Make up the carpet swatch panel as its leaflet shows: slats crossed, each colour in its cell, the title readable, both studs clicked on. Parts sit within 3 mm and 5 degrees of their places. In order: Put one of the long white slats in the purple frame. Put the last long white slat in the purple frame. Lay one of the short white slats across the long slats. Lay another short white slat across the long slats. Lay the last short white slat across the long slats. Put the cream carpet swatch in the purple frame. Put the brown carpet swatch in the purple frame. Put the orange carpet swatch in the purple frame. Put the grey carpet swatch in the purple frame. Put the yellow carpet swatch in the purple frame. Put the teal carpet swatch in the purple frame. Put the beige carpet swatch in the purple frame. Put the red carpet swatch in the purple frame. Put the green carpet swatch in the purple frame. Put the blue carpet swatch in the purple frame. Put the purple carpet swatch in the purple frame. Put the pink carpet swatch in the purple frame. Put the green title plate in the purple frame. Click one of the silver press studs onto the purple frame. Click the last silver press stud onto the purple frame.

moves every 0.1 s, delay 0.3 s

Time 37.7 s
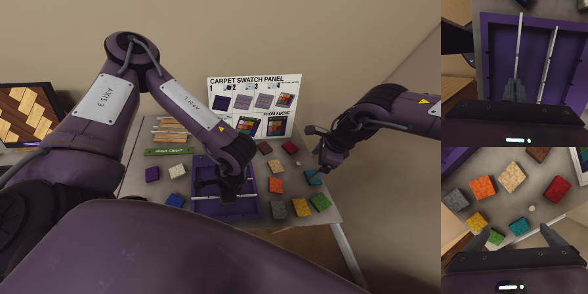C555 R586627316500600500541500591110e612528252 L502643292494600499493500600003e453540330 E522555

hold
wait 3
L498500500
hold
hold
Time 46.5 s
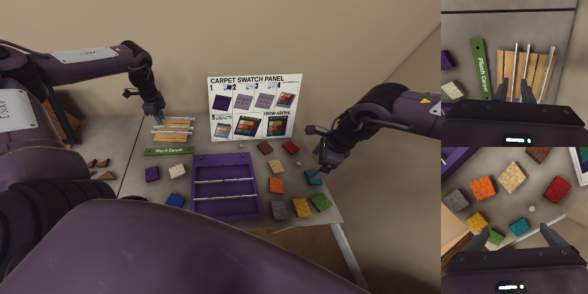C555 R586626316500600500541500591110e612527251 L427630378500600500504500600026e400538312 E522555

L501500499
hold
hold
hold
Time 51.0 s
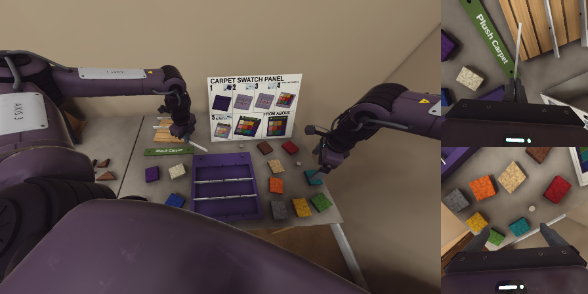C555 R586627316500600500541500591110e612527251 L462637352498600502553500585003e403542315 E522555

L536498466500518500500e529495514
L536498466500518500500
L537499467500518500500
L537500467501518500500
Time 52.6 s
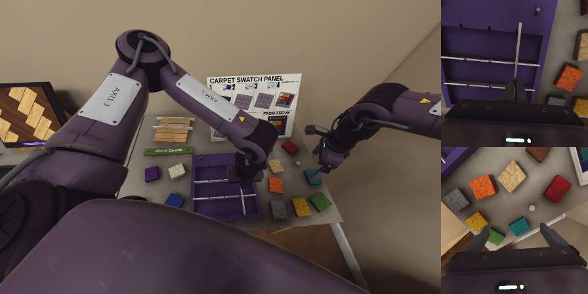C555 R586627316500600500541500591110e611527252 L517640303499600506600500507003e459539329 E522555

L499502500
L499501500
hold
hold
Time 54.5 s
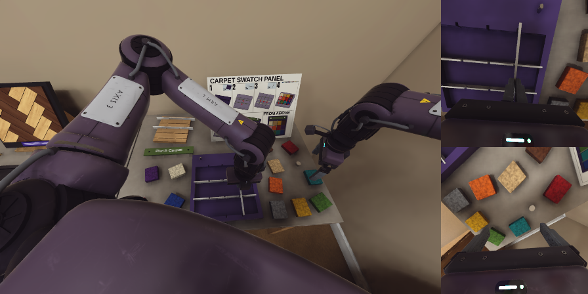C555 R586627316500600500541500591110e611527252 L517643303500600506600500507003e459541329 E522555

L499501500
L498501500501500500500
L497502500
L496502499501501500500
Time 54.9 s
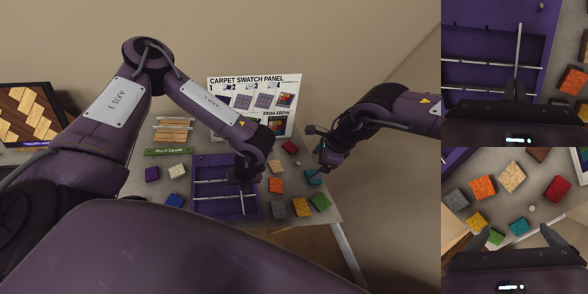C555 R586627316500600500541500591110e611527252 L517644303499600507600500507003e460542329 E522555

L496502499501502500500
L495502499
L496502498500501500500
L499502497499499500500
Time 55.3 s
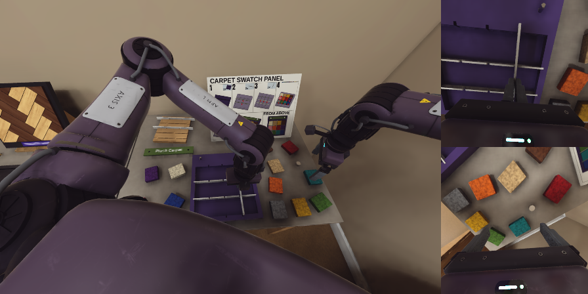C555 R586627316500600500541500591110e611527252 L516644303500600506600500507003e459542329 E522555

L500503496498499500500
L500503497498499500500
L500502498498499500500
L500502498497500500500
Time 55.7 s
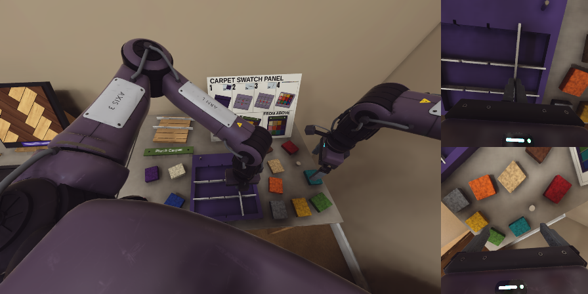C555 R586627316500600500541500591110e611527252 L516646303499600506600500508003e459543329 E522555

hold
L501501499498501499500
L502501499498502499500
L503501499498503499500
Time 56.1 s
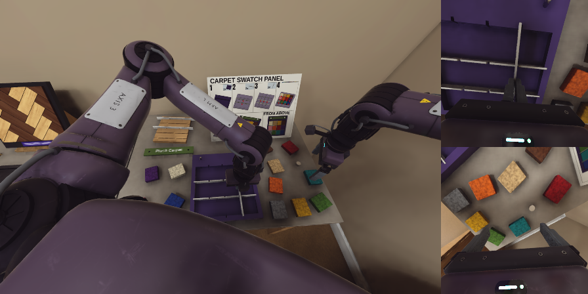C555 R586627316500600500541500591110e611527252 L516646303499600504600501508003e459544330 E522555

L503501499499503500500e502498500
L503501499499503500500e502498500
L503502499499502499500
L502503499499500498500
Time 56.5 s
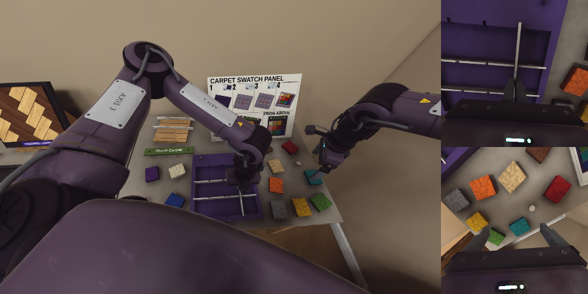C555 R586626316500600500541500591110e612527252 L517647303499600502600501506003e459544330 E522555

L501505500499499498500
L500506500500498499500
L499504500
L500503500
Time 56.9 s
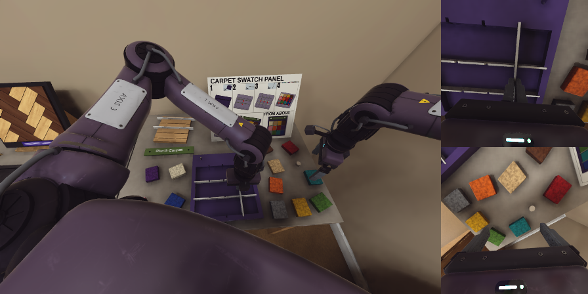C555 R586627316500600500541500591110e612527252 L517648303499600501600501506003e459544330 E522555

L500503500
hold
hold
L499499499500500500500
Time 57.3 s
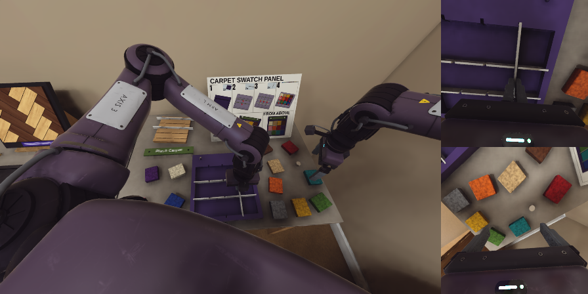C555 R586627316500600500541500591110e612527252 L517649303499600500600501507003e458545330 E522555

hold
hold
hold
L499500500500500500514
L499500500500500500513
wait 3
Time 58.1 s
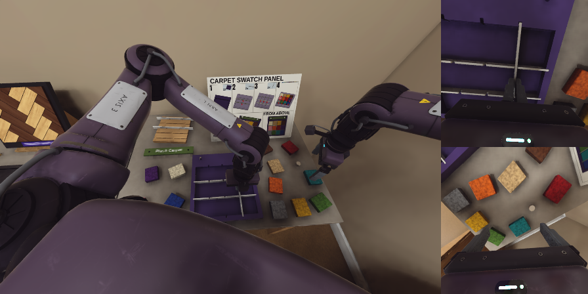C555 R586627316500600500541500591110e611527252 L516650303499600500600501507003e458546330 E522555

hold
L499499499
L499492500501499500500
L498483501501498499500
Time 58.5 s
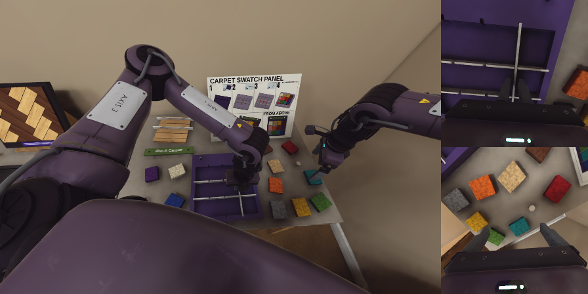C555 R586627316500600500541500591110e611527252 L516650303499600500600501507016e458546330 E522555

L488479510500493499500
L474478523500487500510
L465480531500483500500
L461484534500482500500
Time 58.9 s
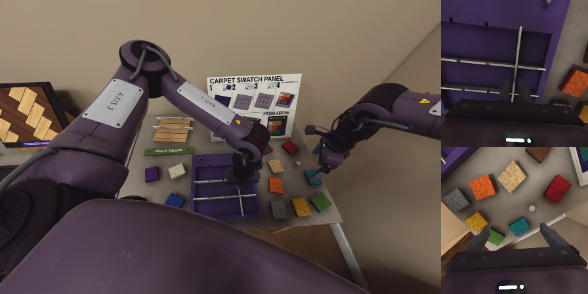C555 R586627316500600500541500591110e611527252 L515645304500600501600500510016e457544330 E522555

L460487535500482500500e452493492
L460489535500482500500e455494489
L461490535500482500500e459498487
L461491535500482501500e464500487
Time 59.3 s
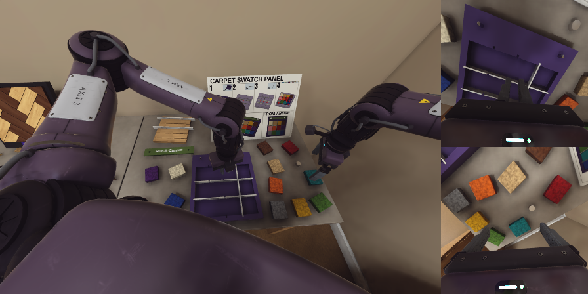C555 R586627316500600500541500591110e612527251 L501637318500600501594500535017e437539329 E522555

L460492536500482501500e467501486
L460493536500482500500e472503486
L461493535500482500500e476503487
L461493536501483500500e480503488
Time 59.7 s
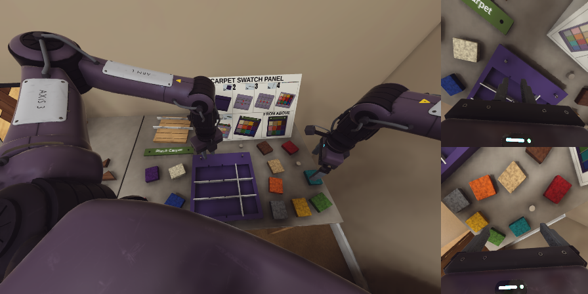C555 R586627316500600500541500591110e612528252 L483633334500600501580500560026e418538323 E522555

L461494535501483501500e484503490
L461494535500482500500e490502493
L461494536500482500500e493501495
L460495536500482501500e497501498
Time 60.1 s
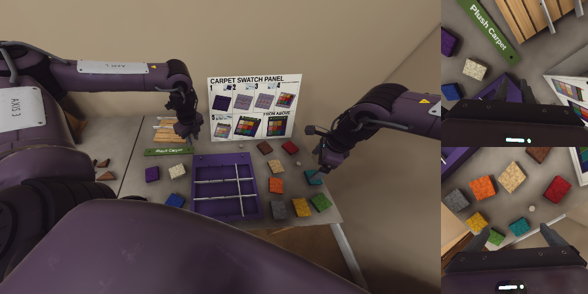C555 R586627316500600500541500591110e612527252 L466630350500600500561500579026e405539317 E522555

L461495535501482501500e501501501
L462496535501482500500e505500504
L462497534501483500500
L464497533501483500500
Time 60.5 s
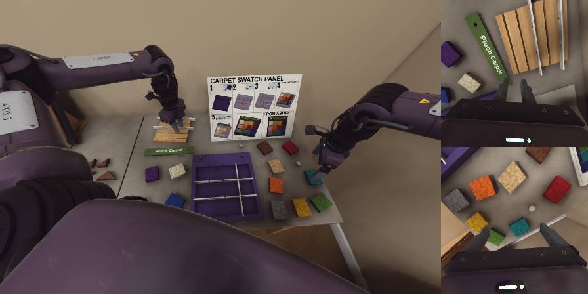C555 R586627316500600500541500591110e612527251 L448628367500600500537500593026e401540313 E522555

L470499527500486501500
L478501520500490501500
L488505510501494500500
L497507503501498500500
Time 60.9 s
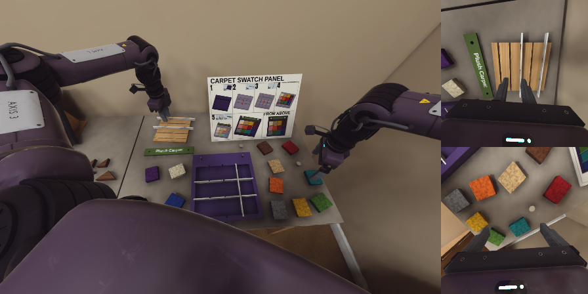C555 R586627316500600500541500591110e612527251 L432627382500600500511500599026e403540315 E522555

L500507499
L501506498
L501504498
L501502498
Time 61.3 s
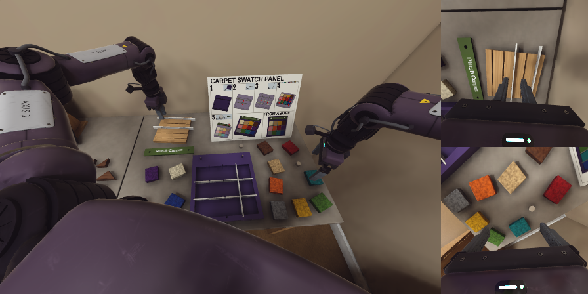C555 R586627316500600500541500591110e612527251 L427630386500600500504500600026e406542317 E522555

L501501499
hold
hold
L500498498
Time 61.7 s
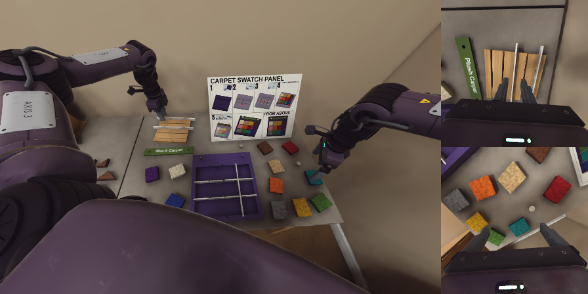C555 R586627316500600500541500591110e612527251 L427632386500600500504500600026e406543317 E522555

hold
L502501498
L506505498
L510512497
L514520497
L515526497
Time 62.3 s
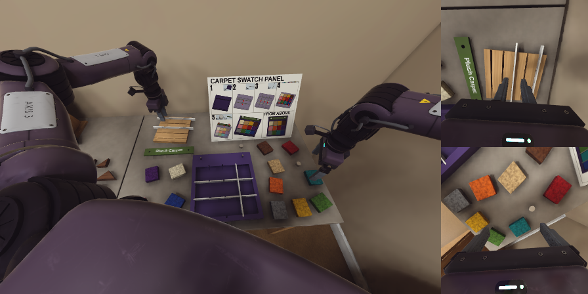C555 R586627316500600500541500591110e612527251 L428633386500600500504500600026e406543318 E522555

L511526497
L506522498
L502516498e509504505
L500509498e507501504
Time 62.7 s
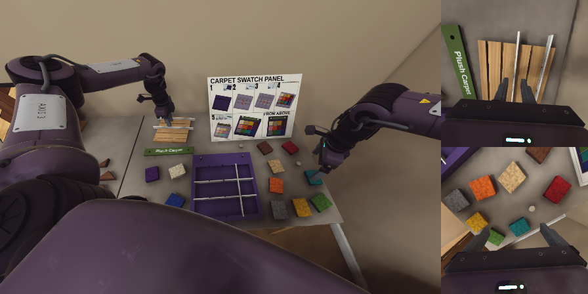C555 R586627316500600500541500591110e612527251 L433643386500600500504500600026e409546320 E522555

L500503498e505504502
Le504503502
hold
L501498499500500500474
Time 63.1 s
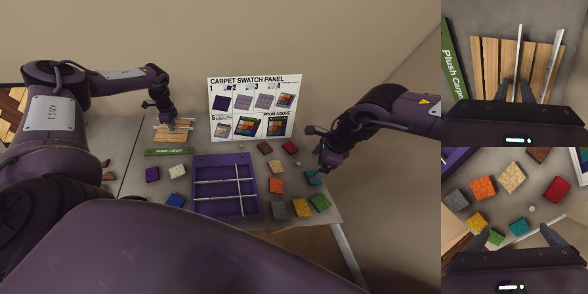C555 R586627316500600500541500591110e612528251 L434650386500600500504500600026e411549321 E522555

hold
hold
hold
L500499498
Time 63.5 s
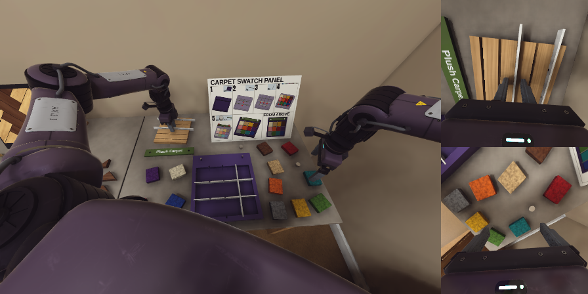C555 R586628316500600500541500591110e612528252 L434651386500600500504500600026e411551321 E522555

hold
hold
hold
hold
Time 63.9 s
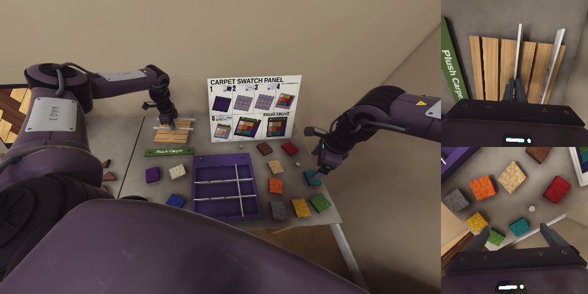C555 R586628316500600500541500591110e612528252 L434651386500600500504500600003e411550321 E522555

hold
hold
hold
L502499498
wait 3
L501490497500501500500
L503481495500504500500
L512477484500509501500
